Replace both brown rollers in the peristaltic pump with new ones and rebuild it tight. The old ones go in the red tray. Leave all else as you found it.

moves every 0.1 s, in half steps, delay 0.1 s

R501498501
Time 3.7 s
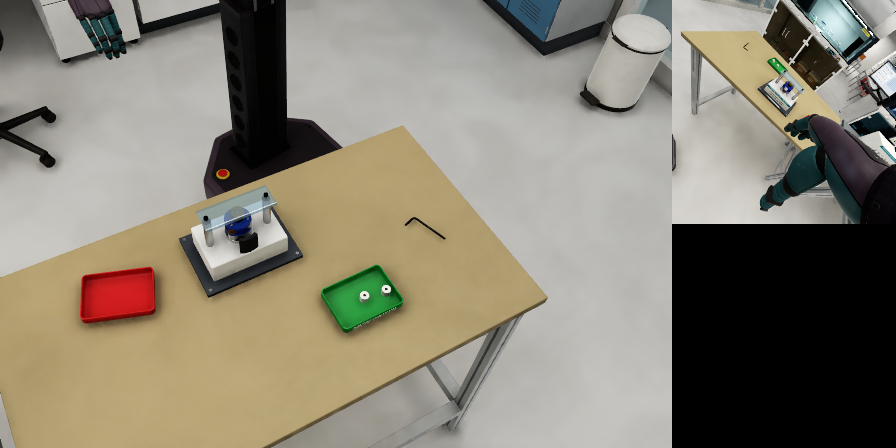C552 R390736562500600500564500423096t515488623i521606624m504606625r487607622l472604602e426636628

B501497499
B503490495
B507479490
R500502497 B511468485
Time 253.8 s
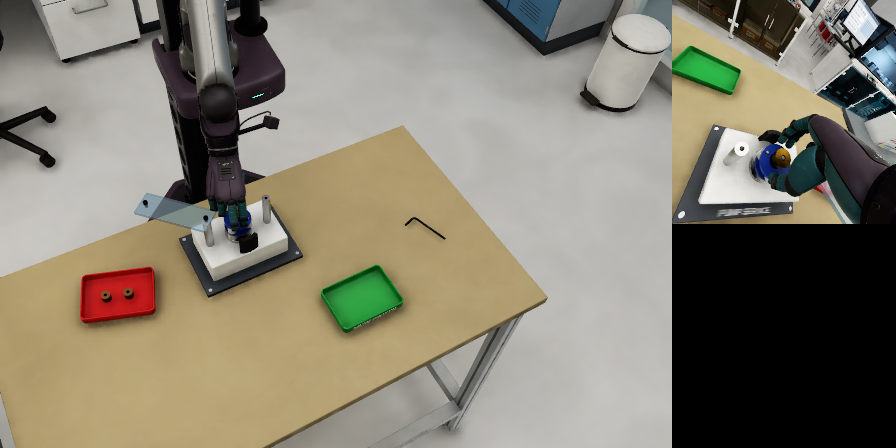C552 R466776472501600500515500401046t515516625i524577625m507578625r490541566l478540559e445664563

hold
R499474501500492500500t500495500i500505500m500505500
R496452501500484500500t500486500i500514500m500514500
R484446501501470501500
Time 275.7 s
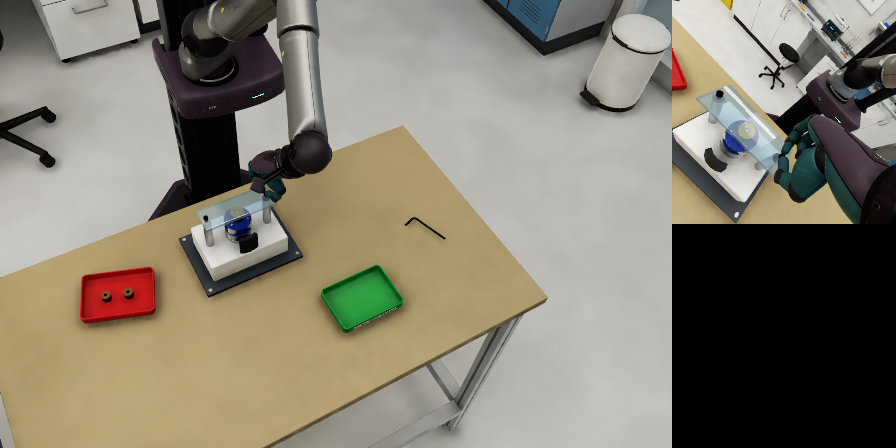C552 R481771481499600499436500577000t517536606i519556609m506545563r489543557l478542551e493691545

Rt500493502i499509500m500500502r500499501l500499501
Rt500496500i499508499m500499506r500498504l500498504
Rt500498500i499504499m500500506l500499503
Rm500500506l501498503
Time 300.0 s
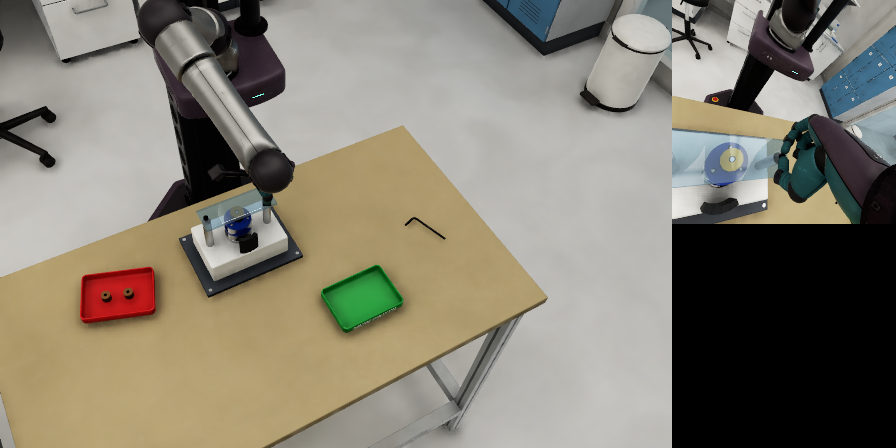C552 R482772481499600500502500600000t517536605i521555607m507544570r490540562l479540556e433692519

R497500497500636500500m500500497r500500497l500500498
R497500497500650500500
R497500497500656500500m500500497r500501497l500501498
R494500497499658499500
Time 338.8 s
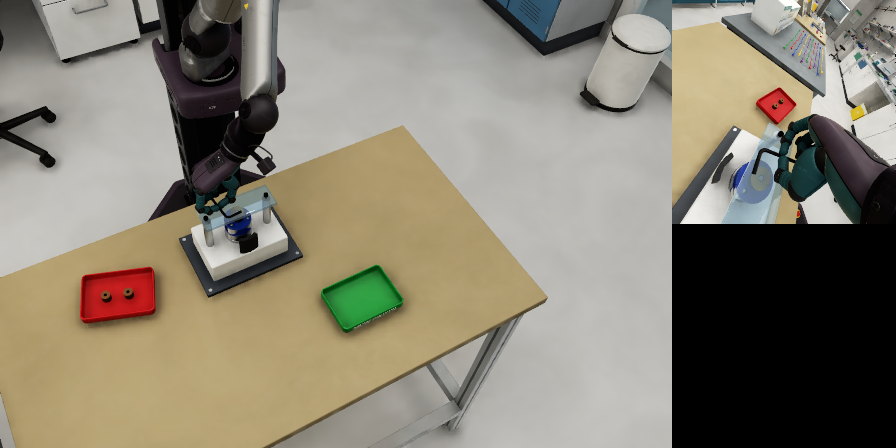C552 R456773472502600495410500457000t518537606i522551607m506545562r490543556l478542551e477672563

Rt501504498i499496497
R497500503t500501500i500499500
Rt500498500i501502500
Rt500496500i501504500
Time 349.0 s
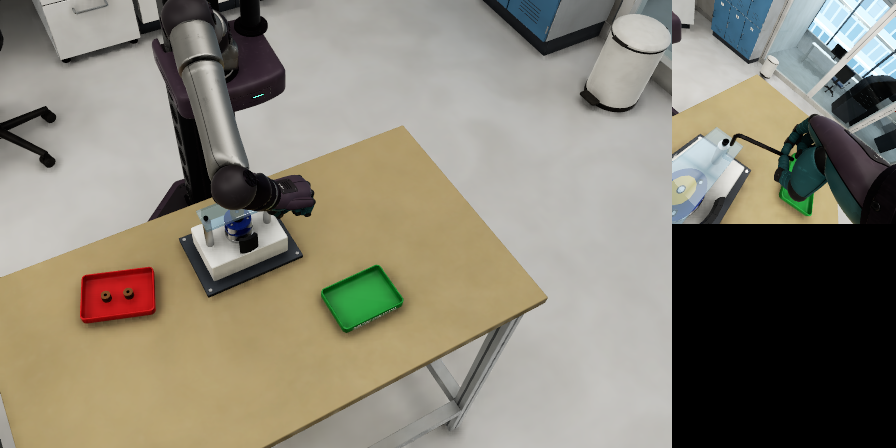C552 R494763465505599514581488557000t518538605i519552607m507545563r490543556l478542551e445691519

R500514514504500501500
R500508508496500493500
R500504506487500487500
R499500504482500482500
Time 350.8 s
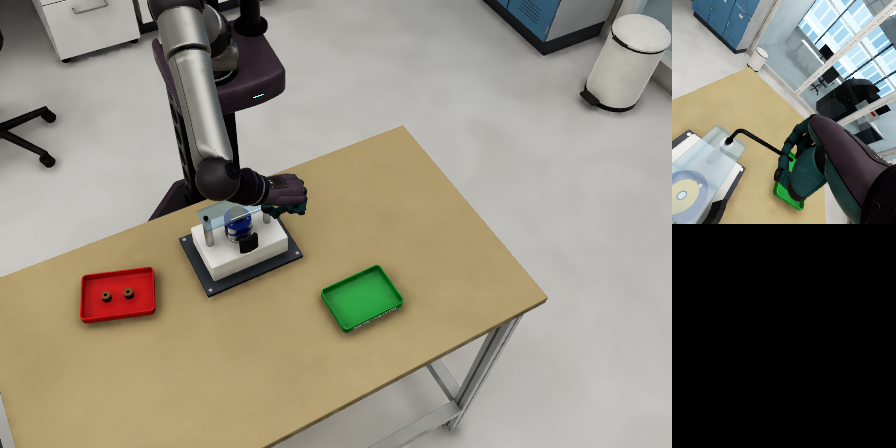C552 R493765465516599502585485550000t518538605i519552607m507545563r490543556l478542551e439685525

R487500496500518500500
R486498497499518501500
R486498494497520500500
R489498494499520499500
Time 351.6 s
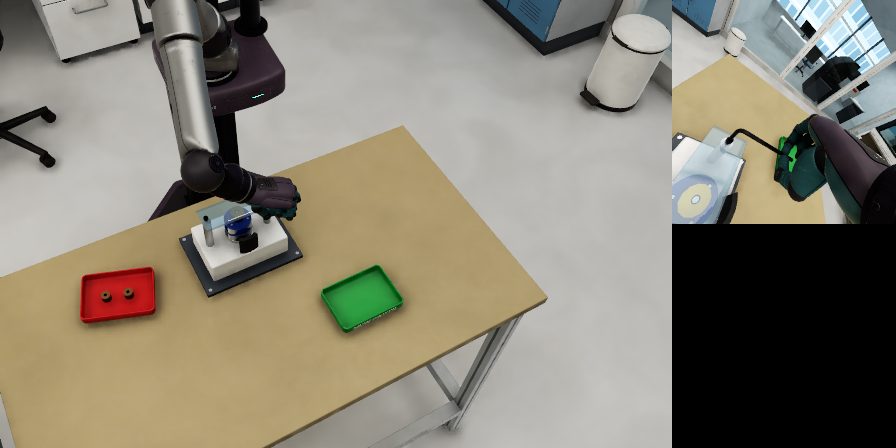C552 R489765463516599499594485532000t518538605i519552607m507545563r490543556l478542551e437681529

R487500499500518500500
R487498499500518500500
R486498497500518500500
R487498496500520500500
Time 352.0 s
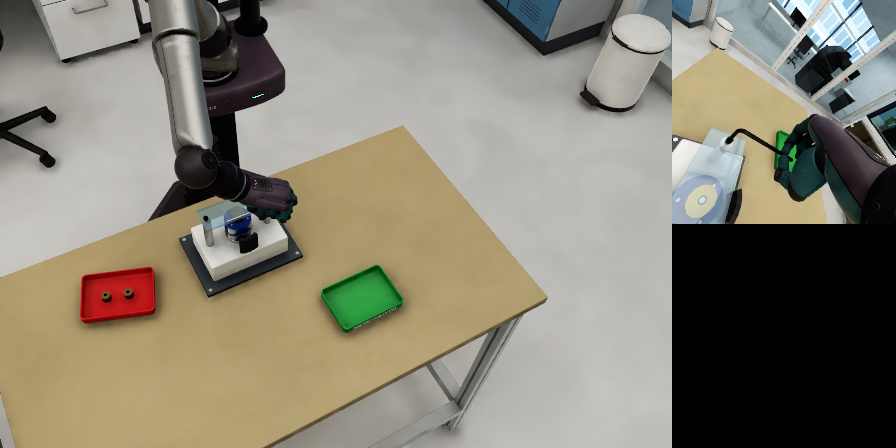C552 R488765462516599498596485522000t518538605i519552607m507545563r490543556l478542551e436680531

R486500500500520500500
R486498500499520499500
R487498499499518499500
R487498499500518500500
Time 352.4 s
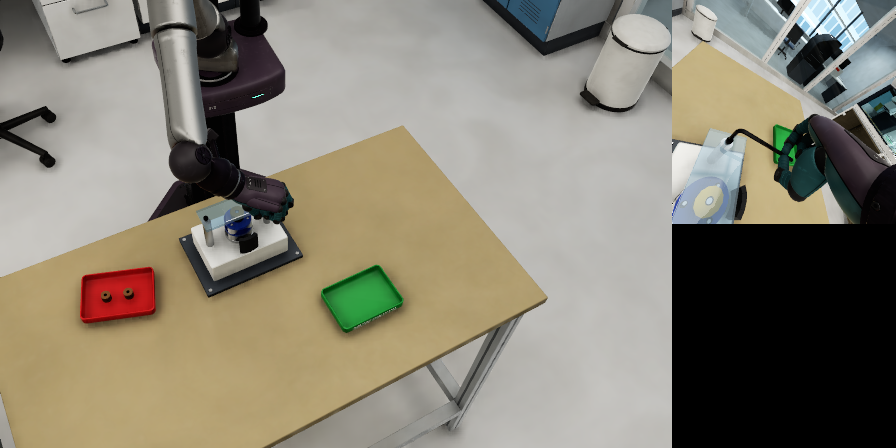C552 R485765461515599496598485511000t518538605i519552607m507545563r490543556l478542551e435678534

R486498500499518501500
R486498503500518500500
R486500500500518500500
R486500500500518500500
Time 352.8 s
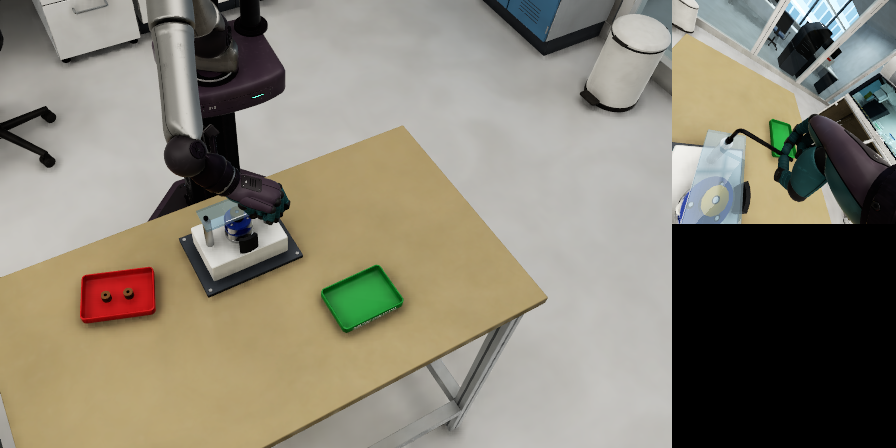C552 R483765461515599494599485501000t518538605i519552607m507545563r490543556l478542551e435676536

R487498501500518500500
R486498503500520500500
R486498500500520500500
R486498500499518501500
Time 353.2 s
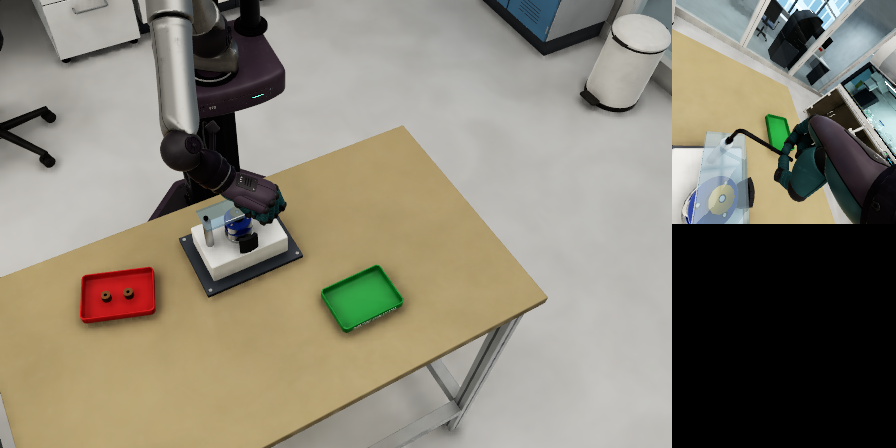C552 R481765461514599493598485491000t518538605i519552607m507545563r490543556l478542551e434674539

R486500503499518501500
R487500504500518500500t501511494i502490493
R486498503500518500500
R487498501499518499500
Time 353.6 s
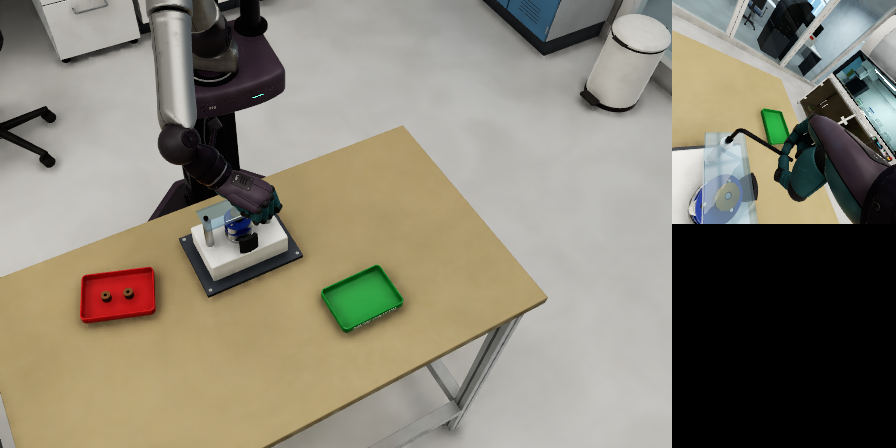C552 R479765461513599491597486479000t518538605i520552607m507545563r490543556l478542551e434673542

R486498503499518499500
R484498504500520500500
R484498504500520500500
R484498504500518500500
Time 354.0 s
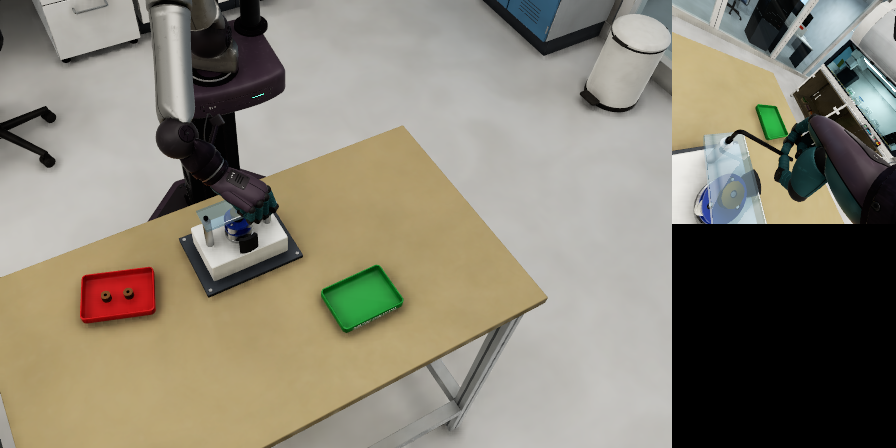C552 R477765461512599490594485471000t518538605i520552607m507545563r490543556l478542551e434671545

R486500506500518500500
R487498507500518500500
R487498504500518500500
R487498504500518500500
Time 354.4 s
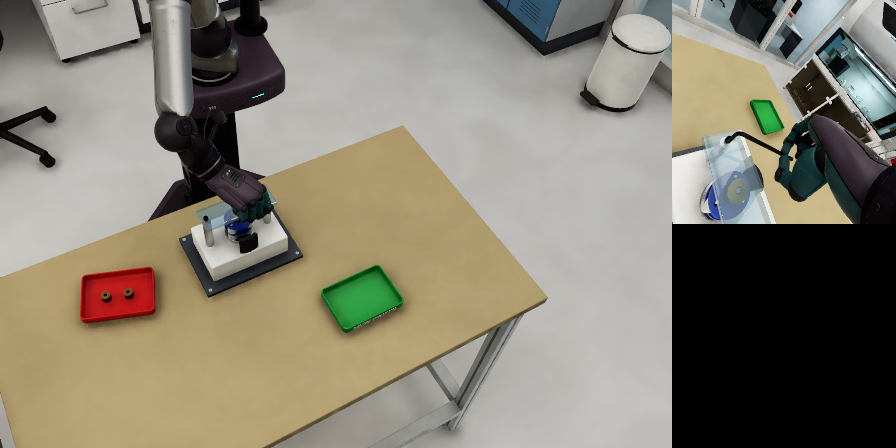C552 R475765461511599489591485461000t517538605i520552607m507545563r490543556l478542551e435670548

R487498507499520501500
R487500510499520501500
R487500510500518500500
R489500506500516500500
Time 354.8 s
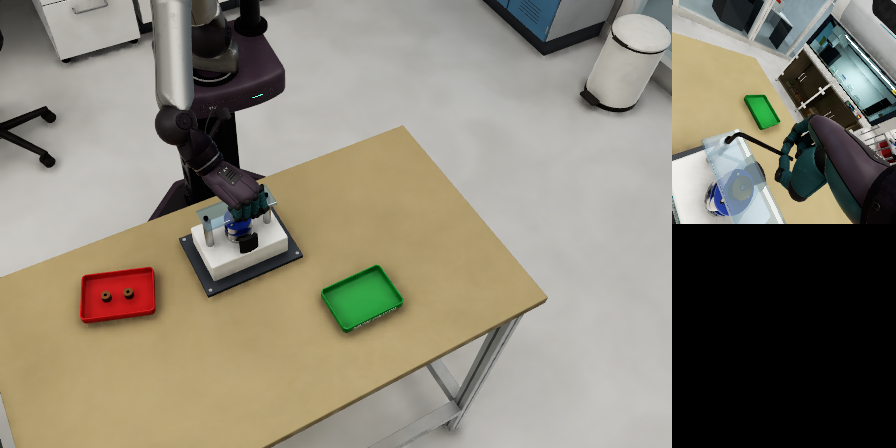C552 R473765462510599487586486451000t517538605i520552607m507545563r490543556l478542551e435668552

R490500504500512500500
R497502503500504500500
R503502500500494500500
R508500497500484500500
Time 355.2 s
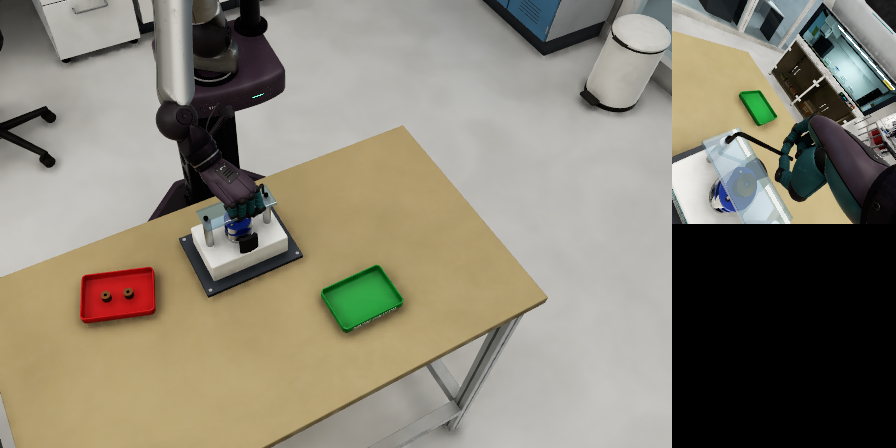C552 R472765462509599487584485447000t517538605i520552607m507545563r490543556l478542551e435668552

R513500496500478500500
R511500497500480500500
hold
R497498503500502500500
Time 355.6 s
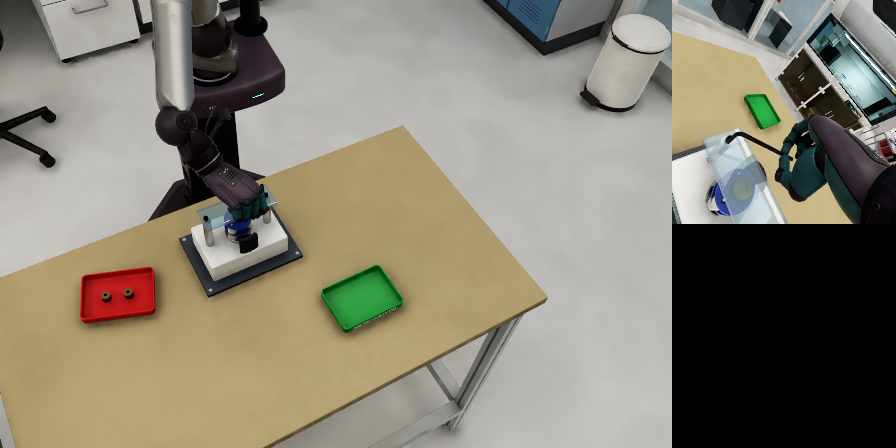C552 R474765461510599488588486456000t517538605i520552607m507545563r490543556l478542551e435669549

R489498506500516500500
R482498510500528500500
R475498514500538500500
R472498517497544500500
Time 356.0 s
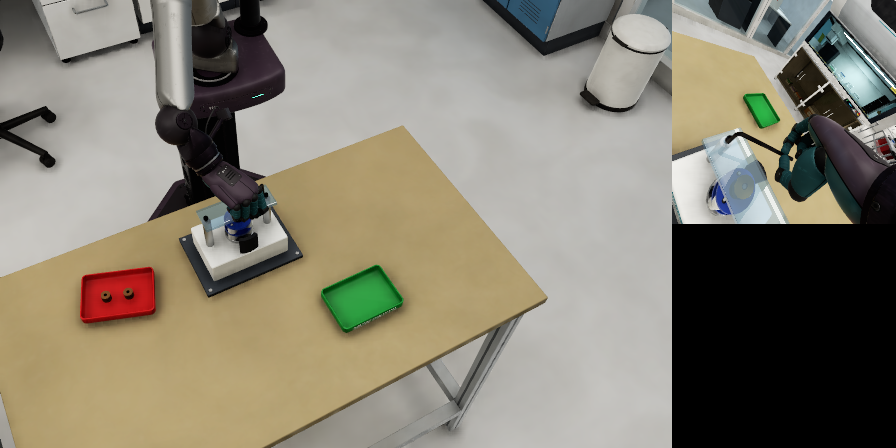C552 R472765462509599487583486446000t517538605i520552607m507545563r490543556l478542551e435667553

R470500521499548501500
R472500523500550500500
R473498524500550500500t503510495
R475498526500548500500
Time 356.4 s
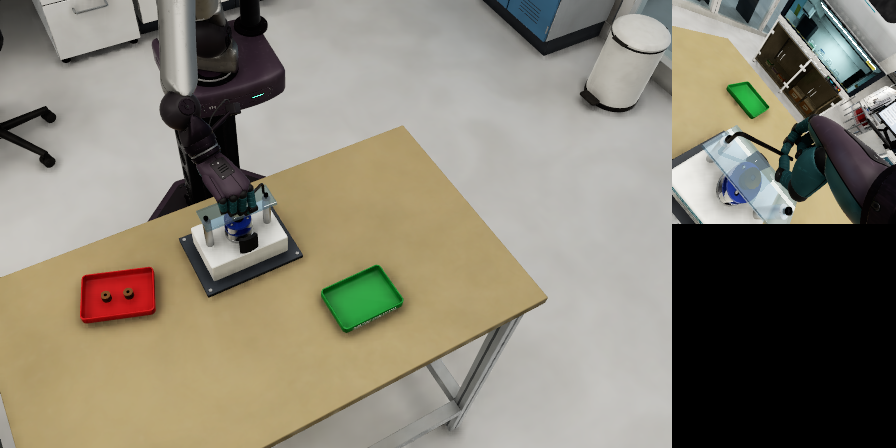C552 R467765465505599485568486428000t517538605i520552607m507545563r490543556l478542551e437665561

R477498526499546501500
R480498526500542500500
R485498524500538500500
R487498518500530500500
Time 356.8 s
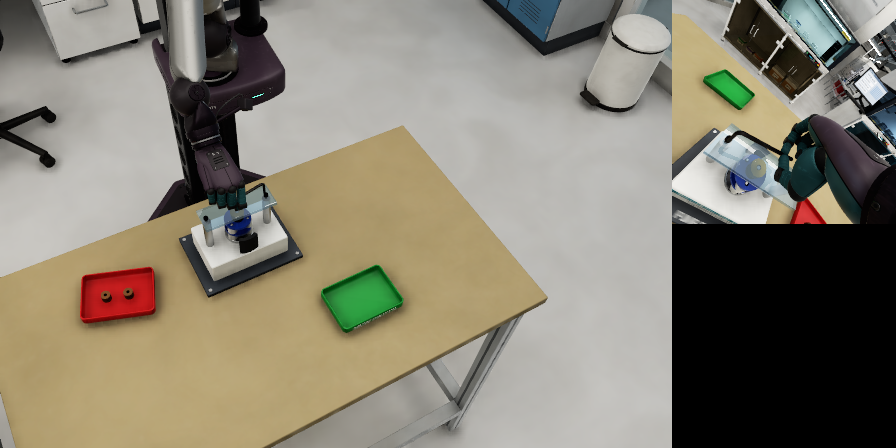C552 R464765469502599485547486413000t518538605i520552607m507545563r490543556l478542551e440663568

hold
hold
R497500503
hold
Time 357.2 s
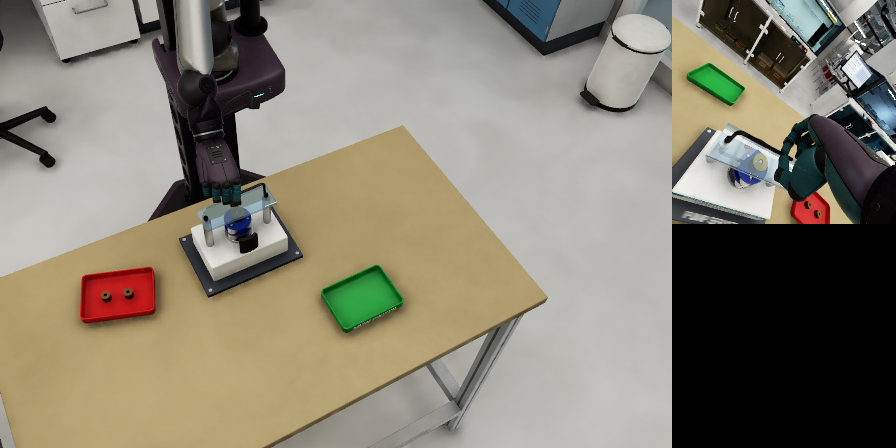C552 R463765470500599484538486409000t518538605i520552607m507545563r490543556l478542551e441662570

hold
R503500497499492501500
R504500493500484500500
R506500489500478500500
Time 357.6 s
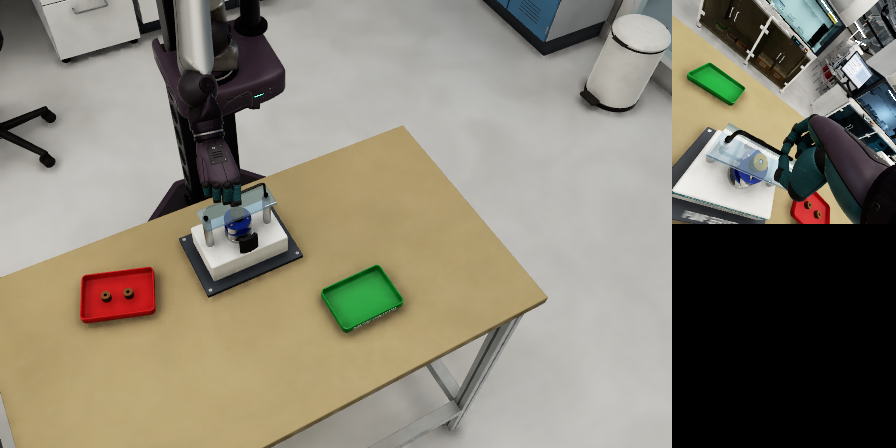C552 R463765470500599484541486410000t518538605i520552607m507545563r490543556l478542551e440663570

R507500487500478500500
R506498491499484499500
hold
R500498500500496500500
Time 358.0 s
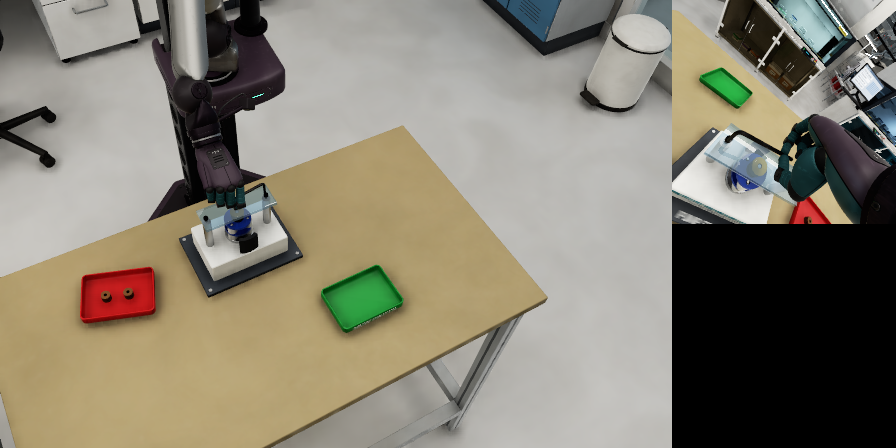C552 R464765468502599484550485414000t518538605i520552607m507545563r490543556l478542551e439663567

hold
hold
hold
hold
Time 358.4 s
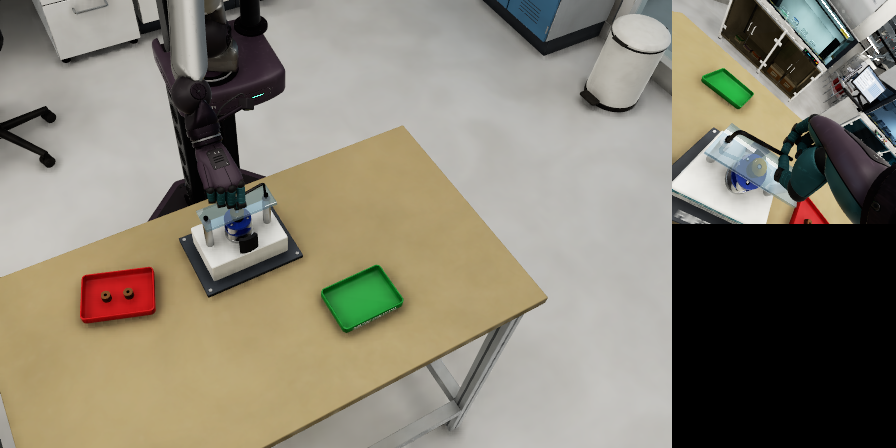C552 R464765468502599485550486415000t518538605i520552607m507545563r490543556l478542551e439663567

R497500503501502496500
R496500501504502493500
R500500500508498489500
R504500496510492487500
R504498493510486484500
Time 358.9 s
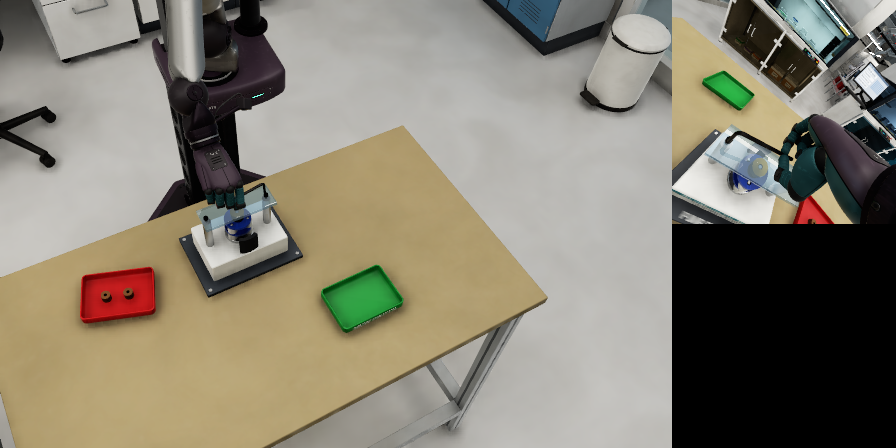C552 R465765468508599489551486415000t518538605i520552607m507545563r490543556l478542551e438663565

R504500490511482486500
R504498493511484486500
R507498496511486486500
R501498501510496487500
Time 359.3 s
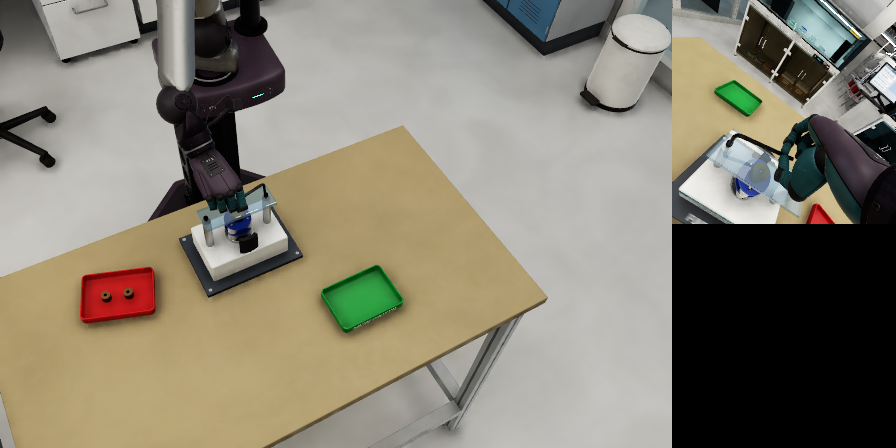C552 R466766467515599495557487419000t518538605i520552607m507545563r490543556l478542551e437665560

R494498503508506489500
R493496507507510490500
R494496509506510491500
R497496506
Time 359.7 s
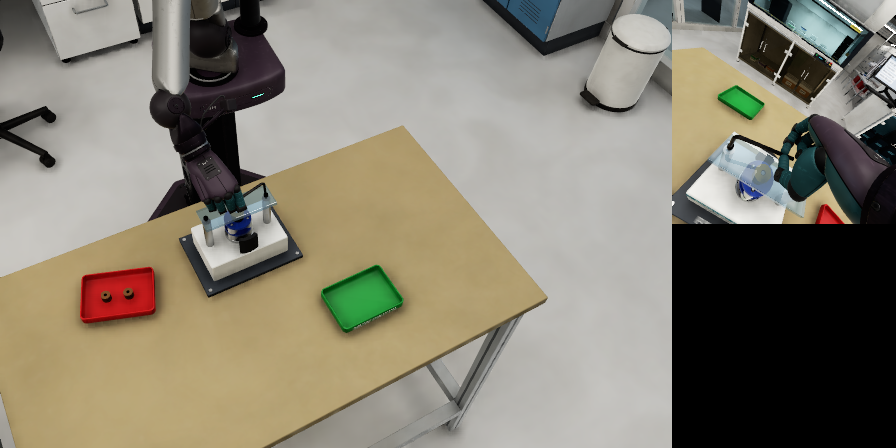C552 R466765468522598499553488416000t518538605i520552607m507545563r490543556l478542551e436665559

R497496503503502497500
hold
R499498501
hold
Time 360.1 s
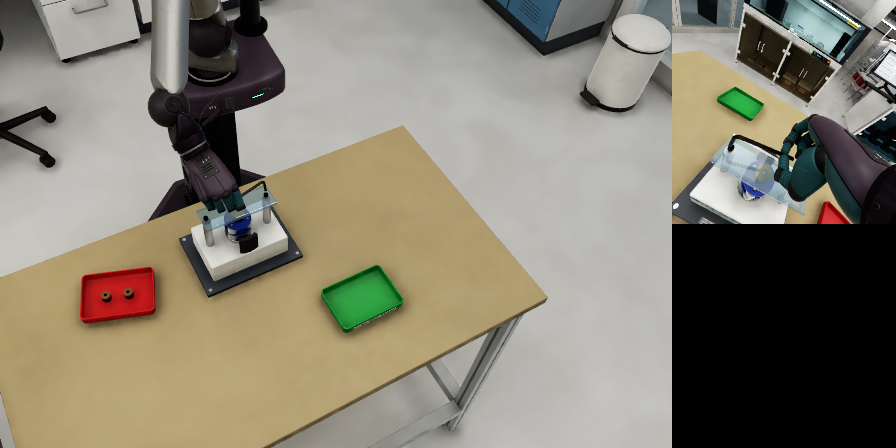C552 R466765468522598500552488416000t518538605i520552607m507545563r490543556l478542551e436665559

hold
R500496503
R500494503
R499490501
R499490501
R499492501
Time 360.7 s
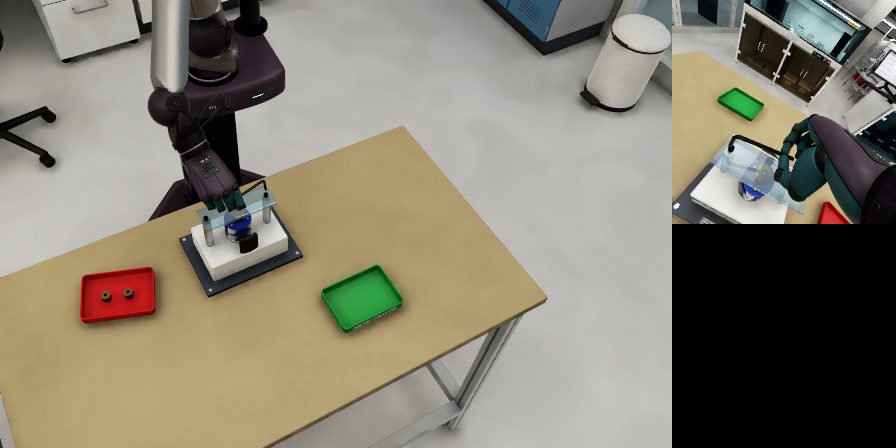C552 R466764468522598500552488416000t518538605i520552607m507545563r490543556l478542551e436665560

hold
hold
hold
R499490501
R499482501
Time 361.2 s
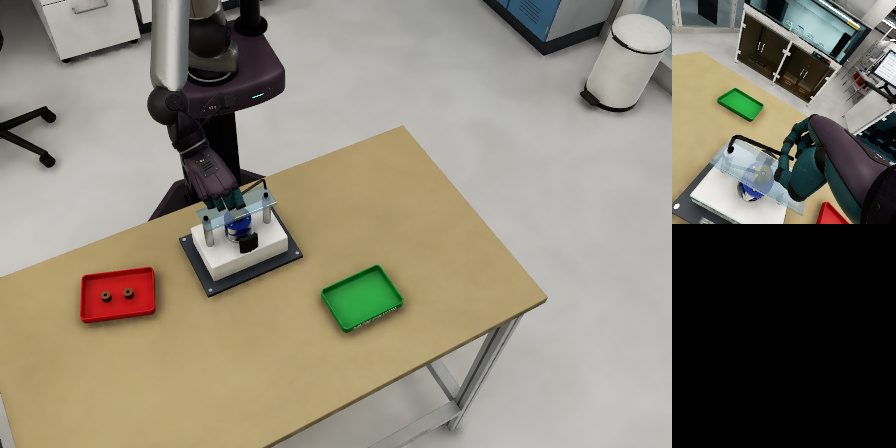C552 R466763468522597500552488416000t518538605i520552607m507545563r490543556l478542551e437665560

R500468503
R500460503
R500454503
R497458503
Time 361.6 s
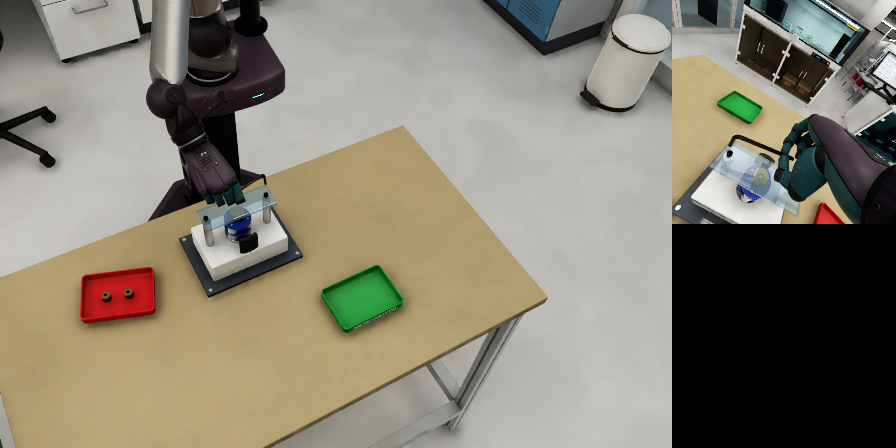C552 R466758468522597500552488416000t518538605i520552607m507545563r490543556l478542551e437664564

R497468503
hold
hold
hold
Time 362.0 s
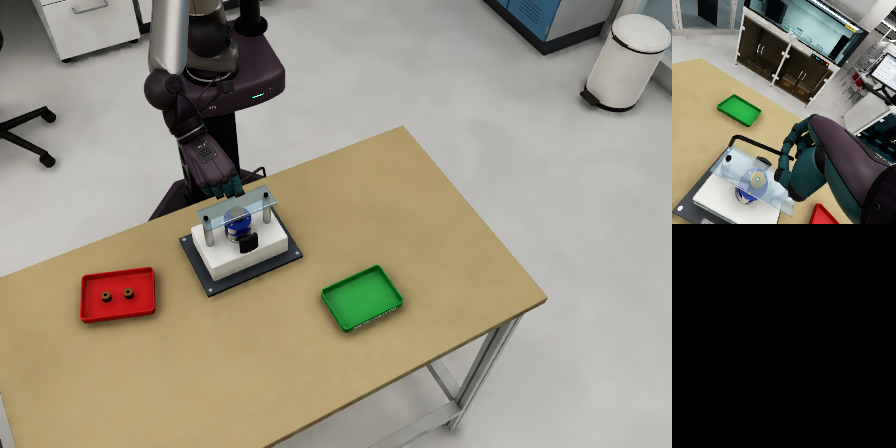C552 R466754468522598500552488416000t518538605i520552607m507545563r490543556l478542551e438663566

hold
R514496497500492500500
R533494493499478501500
R555494487497450503500
R571496486497426506500
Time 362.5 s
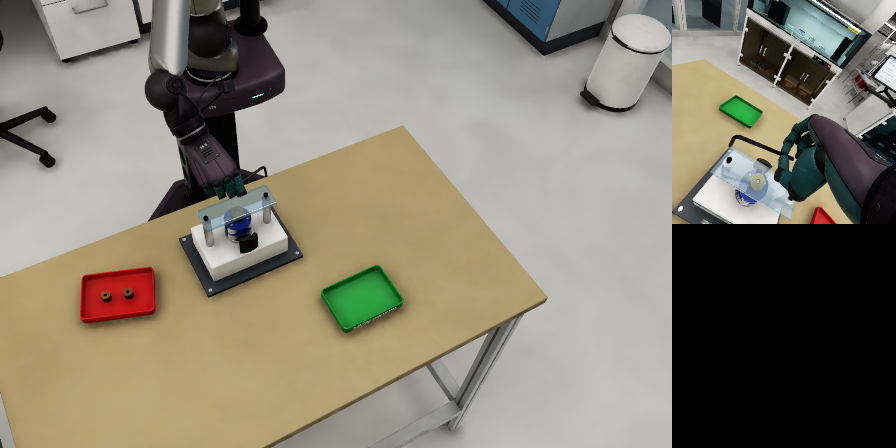C552 R469754467522598501558488419000t518538605i520552607m507545563r490543556l478542551e438664563

R575498484496406504500e500534401
R575498484496398504500e502544390
R571500486494394503500
R571500486494394503500
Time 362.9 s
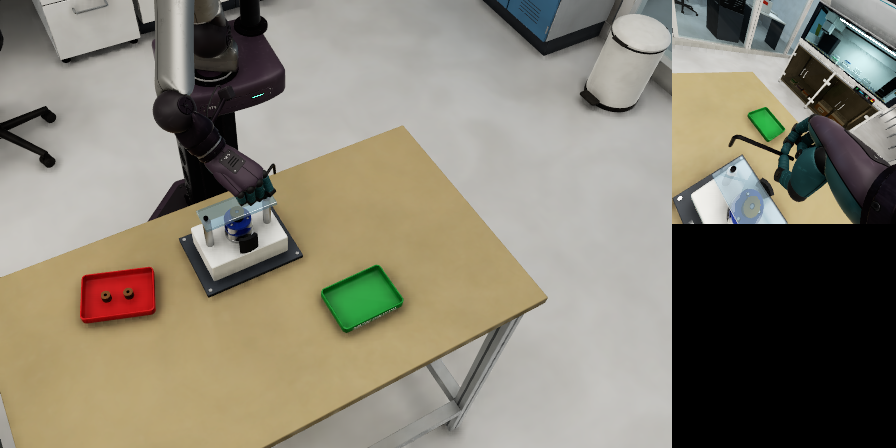C552 R481753465516598509590489458000t518538605i520552607m507545563r490543556l478542551e438670546

R571500488493394501500
R568504488493398501500
R557516491494410500500
R540530494496426499500
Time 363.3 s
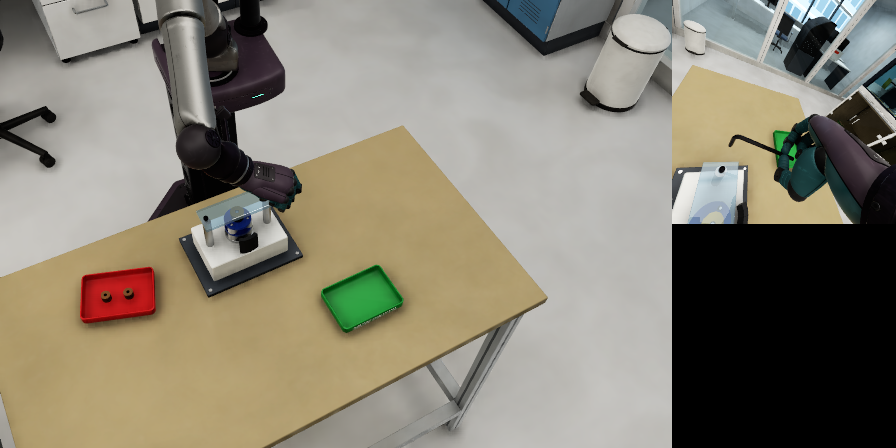C552 R492754463508599512598490516000t518538605i520552607m507545563r490543556l478542551e441682528

R521542499497446500500
R508544500499462499500
R501534501
hold
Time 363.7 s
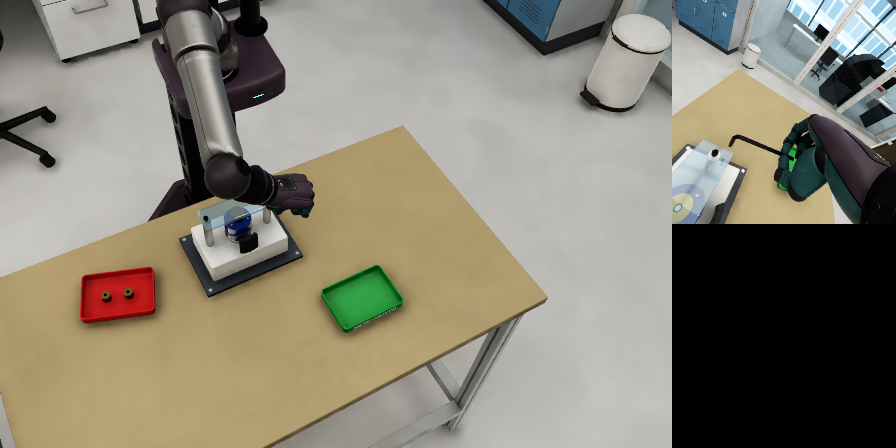C552 R495760462505599512589490545000t518538605i520552607m507545563r490543556l478542551e444690520

hold
hold
hold
R493500507
R486504514
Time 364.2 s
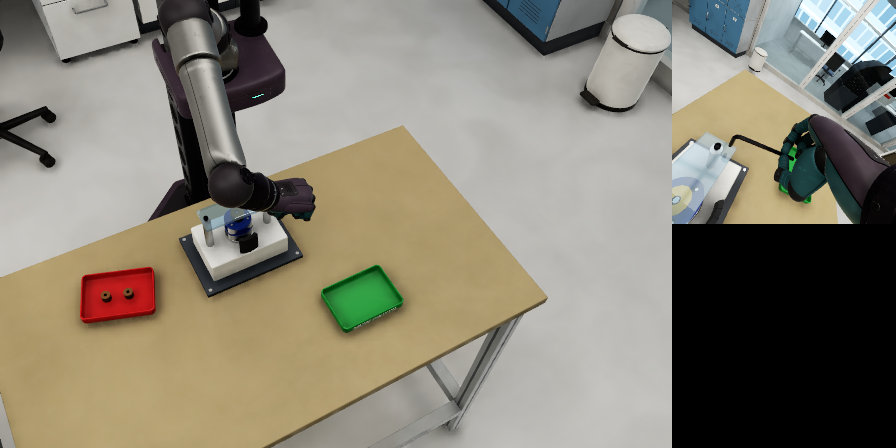C552 R495762462505599513588490547000t518538605i520552607m507545563r490543556l478542551e444690520

R482508518
R483510520
R489512514
R496512510499500499500
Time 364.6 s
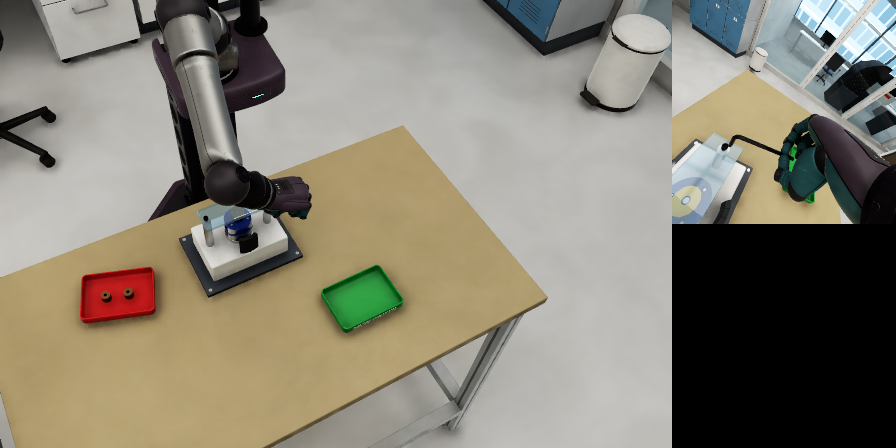C552 R493763464505599513588490547000t518538605i520552607m507545563r490543556l478542551e442688522

R499508507493500496500
R499504504486500492500
R499498504482500487500
R499498504480500486500t503511495
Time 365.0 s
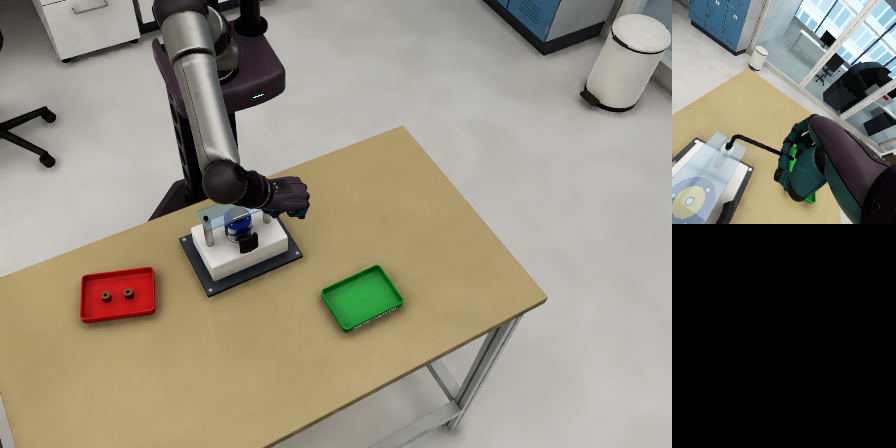C552 R493765465507599508588490547000t518538605i520552607m507545563r490543556l478542551e441686524

R499498501486500489500
hold
hold
R499498501499500499500
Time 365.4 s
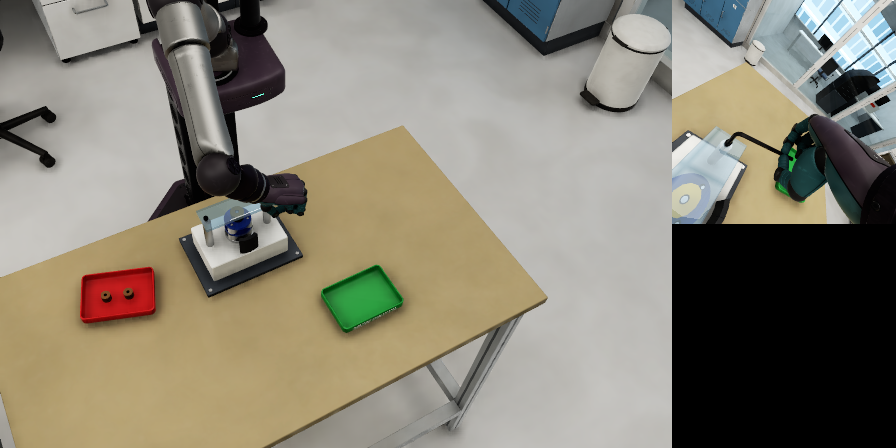C552 R493765465513599501587488548000t518538605i520552607m507545563r490543556l478542551e439684526

hold
hold
R497498500500506500500
R493500496500512500500
R489500497500516500500
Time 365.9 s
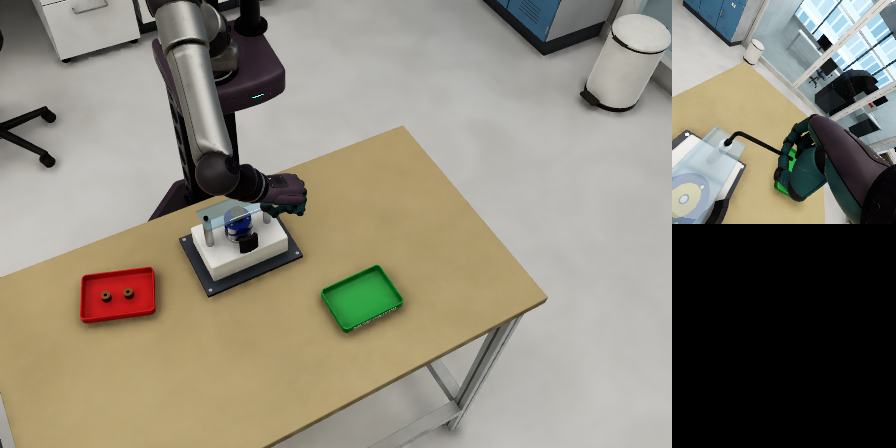C552 R493765464513599500588488546000t518538605i520552607m507545563r490543556l478542551e438684526

R486498497500518500500
R487498496500518500500
R489498494499518499500
R487498496499518499500
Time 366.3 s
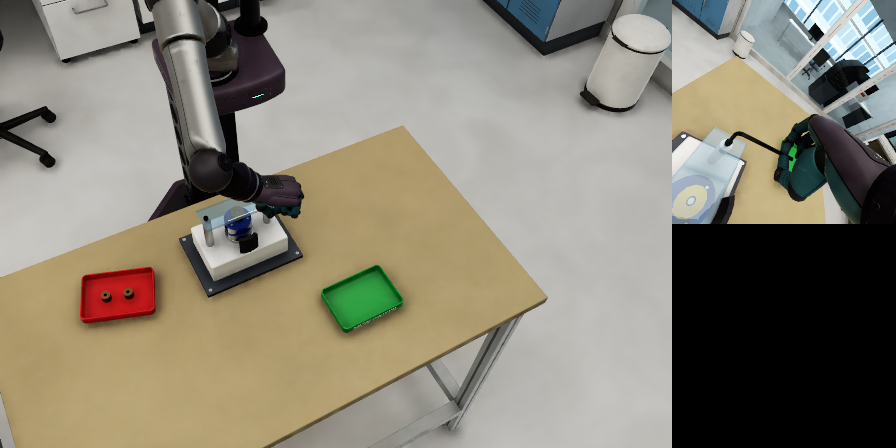C552 R491765463513599499592488537000t518538605i520552607m507545563r490543556l478542551e437682528

R487500499500518500500
R486498497500520500500
R489498494500520500500
R487498496500520500500
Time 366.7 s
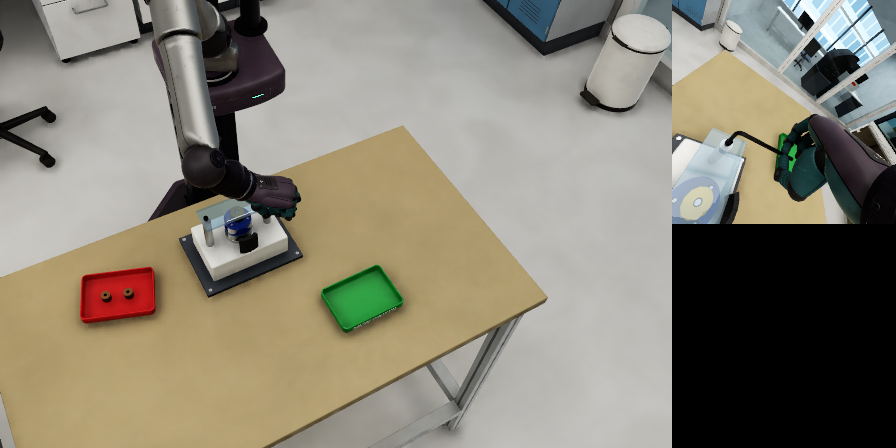C552 R489765462513599498596488527000t518538605i520552607m507545563r490543556l478542551e436680530

R487500499500518500500
R487500499500518500500
R487498496497518500500
R486498497497518500500
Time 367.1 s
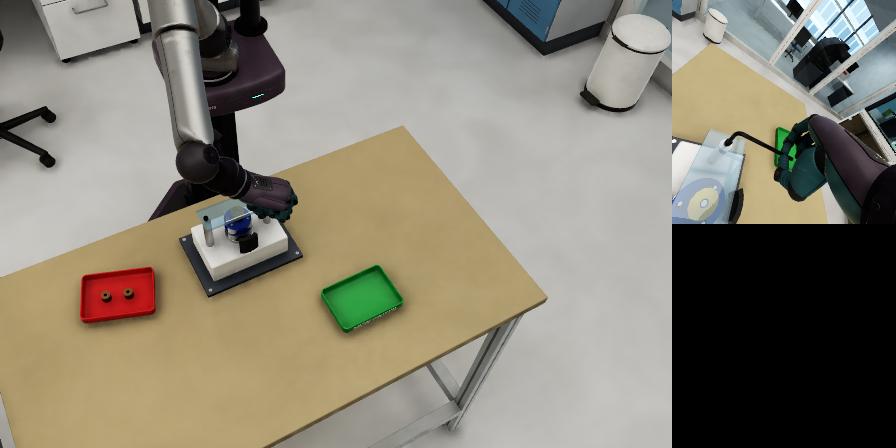C552 R487765462513599496598488517000t518538605i520552607m507545563r490543556l478542551e435679533

R486498500500518500500
R486498500500518500500
R487498499500520500500
R486498500500520500500
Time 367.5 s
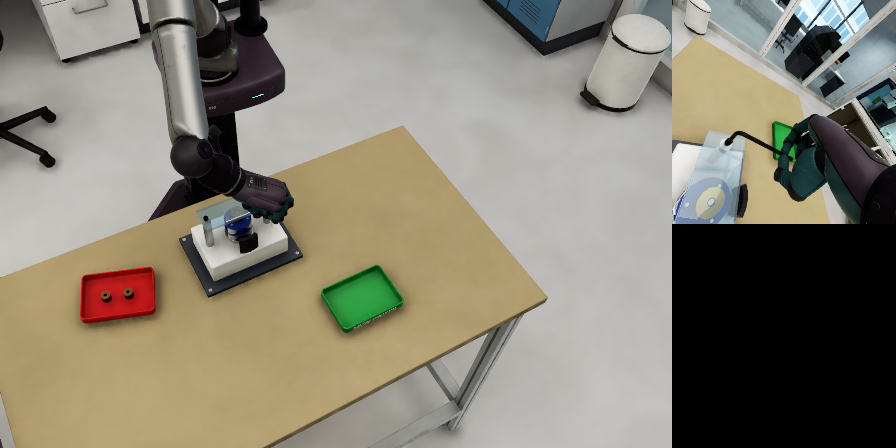C552 R485765461512599495599488507000t518538605i520552607m507545563r490543556l478542551e435677535

R487500501500520500500
R486498500500518500500
R487498499500518500500
R486500500500518500500
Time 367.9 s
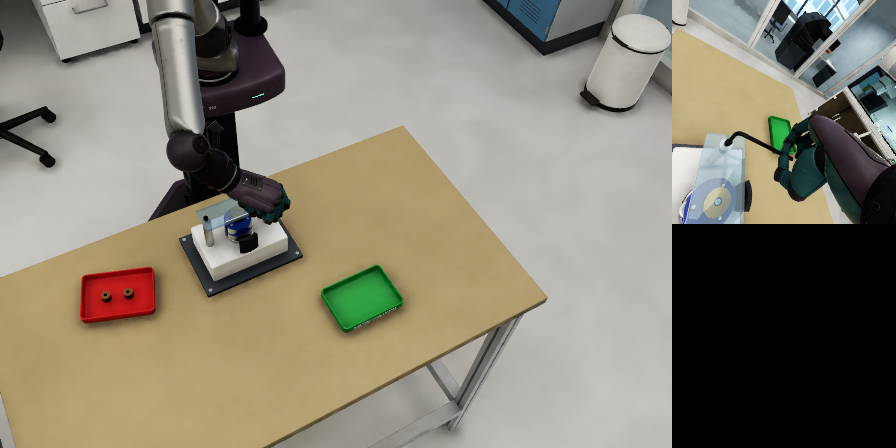C552 R483765461512599494599488496000t518538605i520552607m507545563r490543556l478542551e434675538

R486500503500518500500
R486498503499518499500
R486498500497518500500
R487498501500520500500
